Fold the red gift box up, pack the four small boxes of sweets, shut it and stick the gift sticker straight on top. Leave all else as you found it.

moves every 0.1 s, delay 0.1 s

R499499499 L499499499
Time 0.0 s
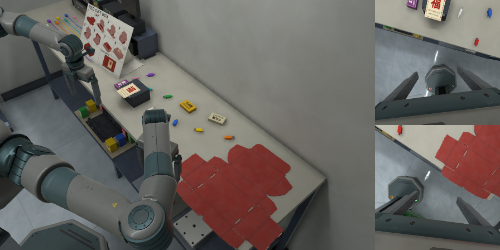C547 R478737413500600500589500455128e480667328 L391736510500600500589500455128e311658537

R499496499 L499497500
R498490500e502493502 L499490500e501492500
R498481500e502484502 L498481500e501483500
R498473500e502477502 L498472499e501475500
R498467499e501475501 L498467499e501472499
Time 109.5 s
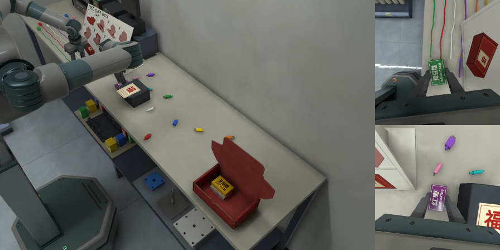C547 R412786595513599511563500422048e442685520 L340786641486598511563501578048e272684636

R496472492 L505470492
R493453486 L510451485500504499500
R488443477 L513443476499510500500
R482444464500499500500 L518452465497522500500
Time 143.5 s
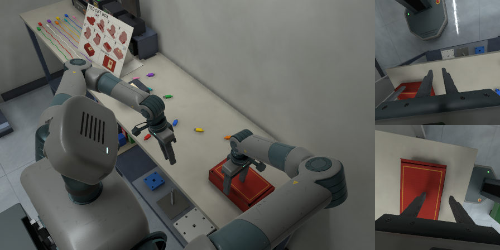C547 R549769419500600500424500435076e581659353 L486754440521597488444522580030e398685489

R499511498
R499509498
R500505498
R500494497e501496498
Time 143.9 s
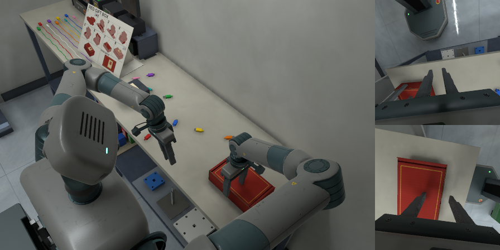C547 R549771419501600500424501435075e581661353 L486754440521597488444522580030e398685489

R502482493499498501500e503488494
R503472480499490501500e508479484
R504470466500480501500
R504477452500471500500
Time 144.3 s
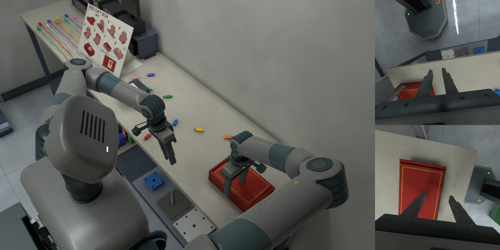C547 R549767417500600500426500432076e582657351 L486755440521597488444522580030e398685489

R505485445500466500460
R505491442499464500460
R505493443499464501460e517490456
R504494442499463501460e514490457
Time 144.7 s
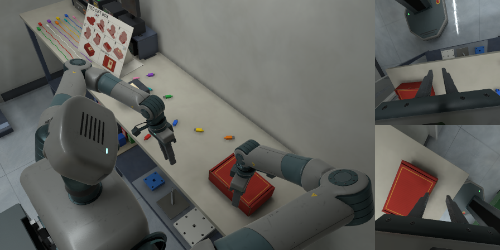C547 R551761400500600500456501410040e589650337 L486754440521597488444522580030e398685489

R503494442500463500500e513490455
R503494441500463500500e512494452
R503494441499463500500e514505445
R504494443499464500500e512510443
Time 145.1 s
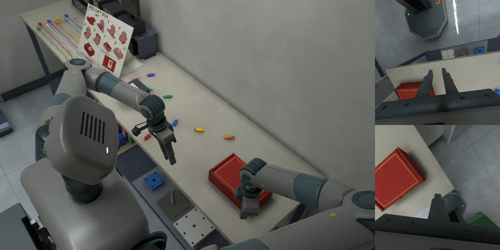C547 R552759380500600501500501400000e594647320 L486754440521597488444522580030e398685489

R504494445499465500500e510518440
R504495454499471500500e506513450
R502496464499477500500
R501497479499487500500
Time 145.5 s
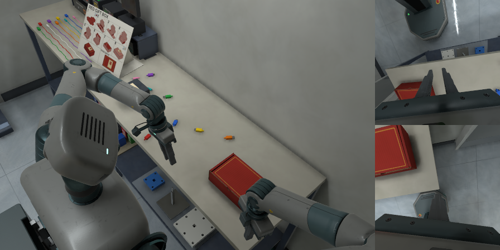C547 R554757362500600500540500408000e598651299 L486754440521597488444522580030e398685489

hold
R499499498500498500500
hold
hold
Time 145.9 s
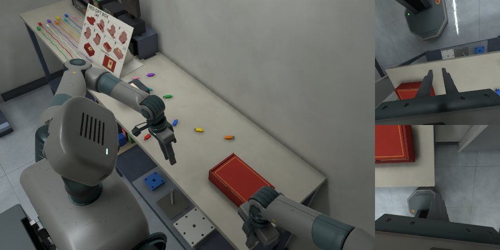C547 R554756357500600500551500414000e598651294 L486754440521597488444522580030e398685489

hold
hold
hold
L499500499
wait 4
B500506500
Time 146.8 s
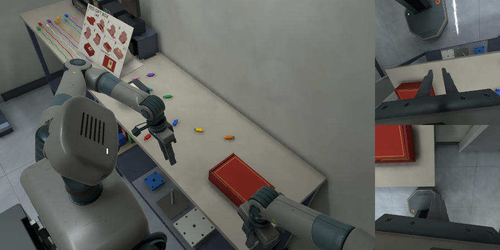C547 R554756357500600500551500414000e598651294 L486754440521597488444522580030e398685489

B500517499
B500529499
B501540499
R496498503 B501550499
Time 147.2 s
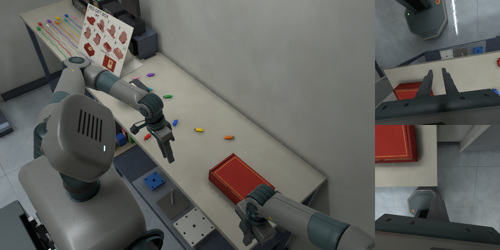C547 R550756362499600500551501414000e591651302 L482754445521597489444521580030e391685498

L498500502 B501557498
B500562498
B501565498
B501565498
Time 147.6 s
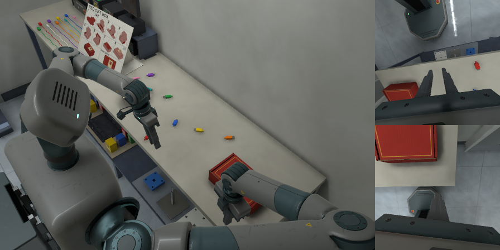C547 R535756379500600500550500414000e579651316 L468755463521597488444522580030e379685512

B501564498
B500561498
B500555498
B500547498
